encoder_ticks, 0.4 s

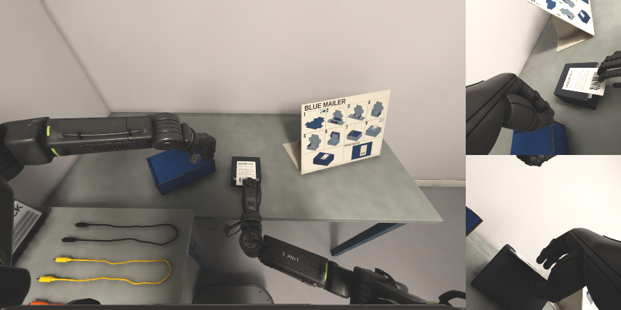R joints 12 24 -68 98 -75 -68 100, 467 -49 78, 81 -3 -59, 59 -2 81, 27, tips 13 19 104, 18 59 105, 4 59 105, -10 59 102, -23 61 92. L joints 91 45 -104 115 59 -47 44, 499 80 212, 0 0 -100, -78 63 0, 0, tips 12 -36 105, 18 -44 106, 3 -42 106, -10 -42 102, -23 -44 92. Torso joints 801. Base. Head 0 50. Camera 130 1 667, 64 0 -77, 0 -100 0
2184,2319,1269,3167,1197,1272,3190,27,13,19,104,18,59,105,4,59,105,-10,59,102,-23,61,92,3080,2562,862,3356,2720,1510,2545,0,12,-36,105,18,-44,106,3,-42,106,-10,-42,102,-23,-44,92,801,0,0,2048,2048,2616

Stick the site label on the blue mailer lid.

2201,2308,1271,3129,1174,1280,3221,14,13,25,104,18,51,105,4,51,105,-10,51,102,-23,54,92,3080,2562,862,3357,2720,1510,2546,0,13,-39,104,17,-42,106,4,-42,105,-10,-43,102,-23,-44,92,801,0,0,2048,2048,2616
